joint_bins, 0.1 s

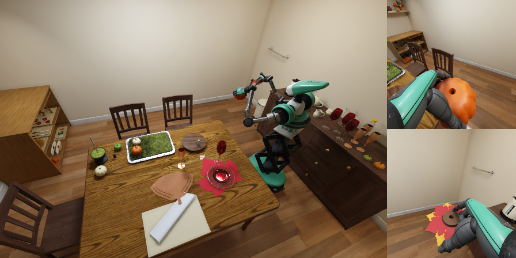R joints 53 13 -20 105 -13 -105 74, 610 -208 403, 55 13 -83, 49 -85 20, 62, tips 15 -6 125, 15 97 126, 6 45 63, -10 43 56, -22 42 51. L joints 54 43 -16 119 46 -102 75, 520 217 431, 27 -46 -84, -86 -51 0, 96, tips 14 19 119, 21 -108 123, 4 -108 125, -13 -105 122, -27 -100 105. Torso joints 295. Base. Camera -432 1662 1414, 56 -48 -68, -62 -78 5

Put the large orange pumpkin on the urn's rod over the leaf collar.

128 128 128 128 128 128 128 124 128 128 128 128 128 128 128 128 128 128 128 128 128 128 128 128 128 128 128 128 128 128 255 128 128 128 128 128 128 128 128 128 128 128 128 128 128 128 128 141 123 129
